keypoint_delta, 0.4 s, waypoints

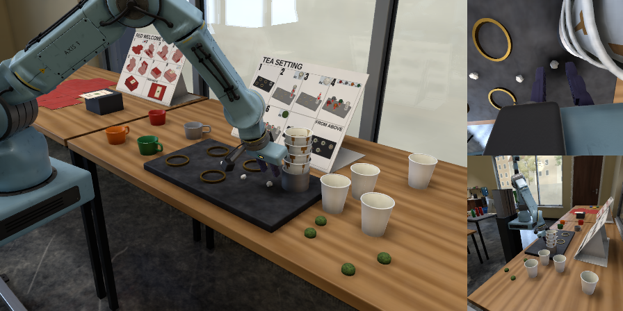R 77 455 934, 28 91 29, 72 0 -69, 30. Base. Camera 505, 0 41 91, 100 1 0

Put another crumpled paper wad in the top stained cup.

R502529497504501498497500504
